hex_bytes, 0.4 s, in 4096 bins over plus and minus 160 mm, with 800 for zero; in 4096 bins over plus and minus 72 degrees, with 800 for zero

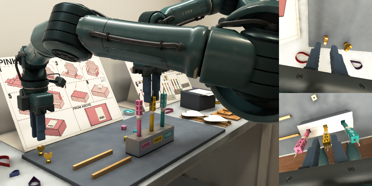R 36 205 855, 0 100 0, 66 0 75, 25. L -273 295 786, -1 100 1, 67 2 -74, 21. Base. Camera 370, 0 22 98, 100 -1 0

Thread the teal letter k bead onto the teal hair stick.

B098778C58048037D8C5F800800800800800800CF0800800800
